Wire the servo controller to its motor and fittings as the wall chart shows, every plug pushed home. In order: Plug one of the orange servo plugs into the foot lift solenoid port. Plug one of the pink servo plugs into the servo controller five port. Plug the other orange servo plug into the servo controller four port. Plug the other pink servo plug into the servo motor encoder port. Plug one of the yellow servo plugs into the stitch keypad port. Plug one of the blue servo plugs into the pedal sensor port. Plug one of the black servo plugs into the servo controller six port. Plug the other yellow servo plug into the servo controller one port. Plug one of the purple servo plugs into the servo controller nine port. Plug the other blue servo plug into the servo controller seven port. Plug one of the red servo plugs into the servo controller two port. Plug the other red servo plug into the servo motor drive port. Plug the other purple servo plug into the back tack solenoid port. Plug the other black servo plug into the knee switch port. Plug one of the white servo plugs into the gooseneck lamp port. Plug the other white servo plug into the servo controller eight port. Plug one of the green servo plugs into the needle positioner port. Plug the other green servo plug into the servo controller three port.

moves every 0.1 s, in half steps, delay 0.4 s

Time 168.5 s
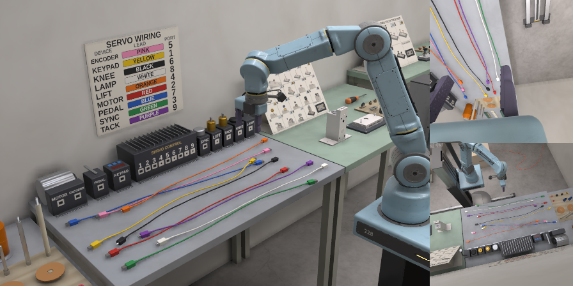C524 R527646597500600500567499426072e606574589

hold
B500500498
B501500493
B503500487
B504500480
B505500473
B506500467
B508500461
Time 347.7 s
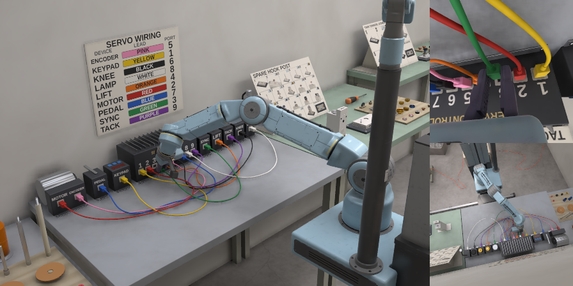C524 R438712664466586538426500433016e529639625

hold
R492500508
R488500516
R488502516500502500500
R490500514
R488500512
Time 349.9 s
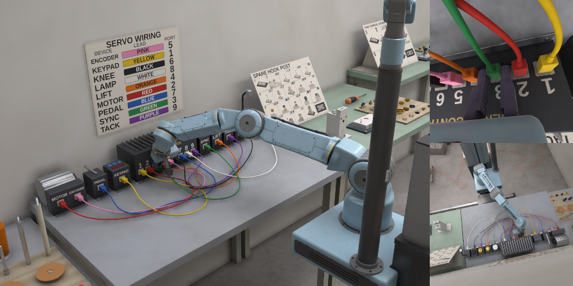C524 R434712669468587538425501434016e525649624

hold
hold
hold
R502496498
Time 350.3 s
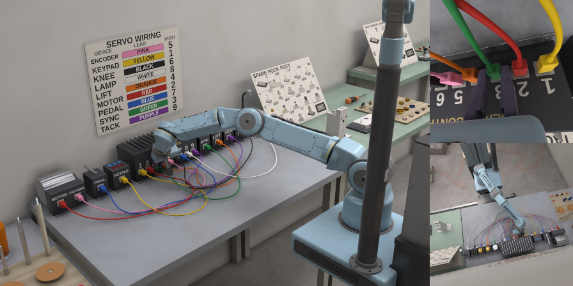C524 R434712669467587538425501434016e526648624

R510474486
R520450472500500500540
R536434456500500500540e536402500
R548432446500500500540
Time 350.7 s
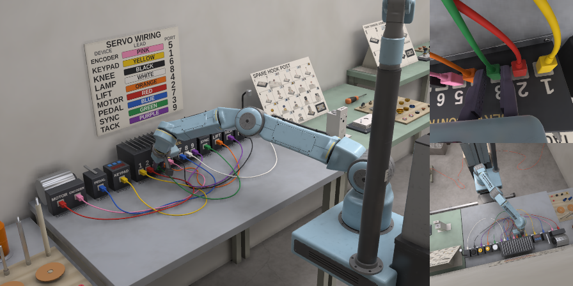C524 R434712669468587538425501434021e526648624

R558430434500500500540
R566434424500500498531
R566444430
R556454442
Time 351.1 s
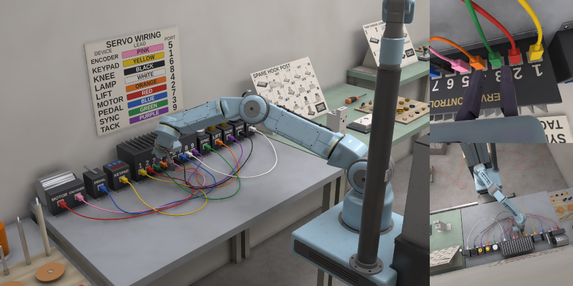C524 R437705664468587538425501434024e530634624

R536472462
hold
R500500498498500500500
hold
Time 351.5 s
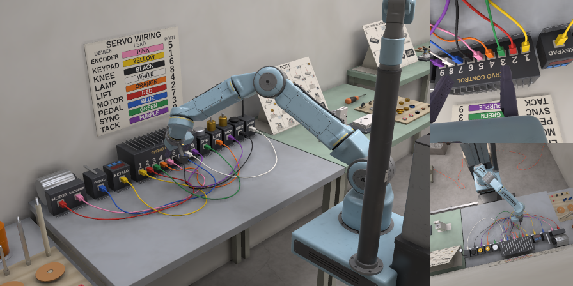C524 R450690649468586539425501434072e541610617

hold
hold
hold
hold
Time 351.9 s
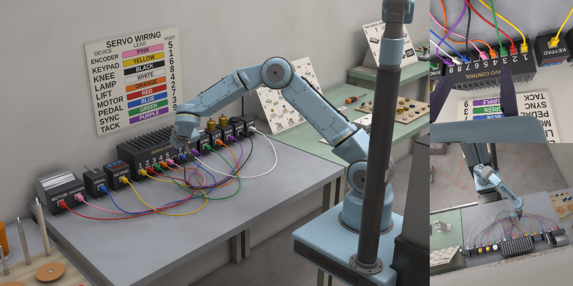C524 R456685643468587538425501434072e545604614

hold
hold
hold
hold
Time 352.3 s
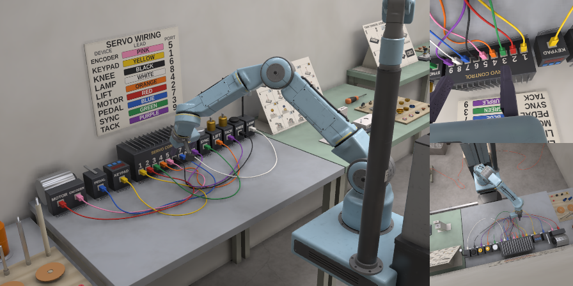C524 R456685643468587538425501434072e545604615

hold
hold
hold
hold
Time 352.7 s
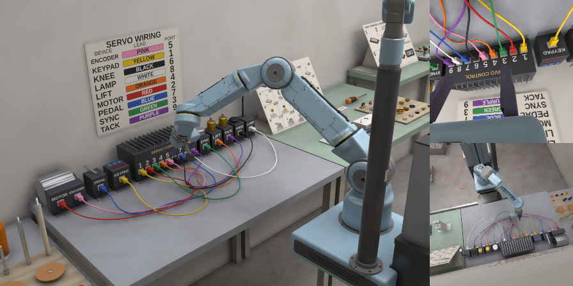C524 R456685643468587538425501434072e545604615

done
